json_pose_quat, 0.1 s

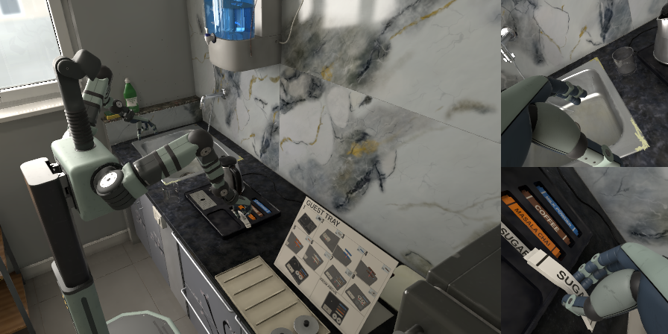R 557 -188 911, 0 -1 -100, 100 -9 0, 18, tips 13 24 105, 18 54 106, 4 55 106, -8 34 55. L 435 428 1095, 4 -36 -93, -99 -10 -1, 80, tips 12 7 104, 20 -86 105, 5 -86 105, -9 -34 55. Base. Camera -200 -1294 1928, 51 70 -50, 80 -60 -3
{"right": {"position": [0.557, -0.188, 0.911], "rotation": [0.004, 0.739, 0.673, -0.003], "gripper": 0.018, "thumb": [0.013, 0.024, 0.105], "index": [0.018, 0.054, 0.106], "middle": [0.004, 0.055, 0.106], "ring": [-0.008, 0.034, 0.055]}, "left": {"position": [0.435, 0.428, 1.095], "rotation": [0.123, 0.729, -0.659, 0.140], "gripper": 0.080, "thumb": [0.012, 0.007, 0.104], "index": [0.020, -0.086, 0.105], "middle": [0.005, -0.086, 0.105], "ring": [-0.009, -0.034, 0.055]}, "base": [0.000, 0.000, 0.000]}

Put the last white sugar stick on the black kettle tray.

{"right": {"position": [0.579, -0.140, 0.907], "rotation": [0.004, 0.737, 0.676, -0.003], "gripper": 0.016, "thumb": [0.013, 0.025, 0.104], "ring": [-0.009, 0.034, 0.056]}, "left": {"thumb": [0.013, 0.008, 0.105], "index": [0.020, -0.085, 0.105], "ring": [-0.009, -0.033, 0.055]}}
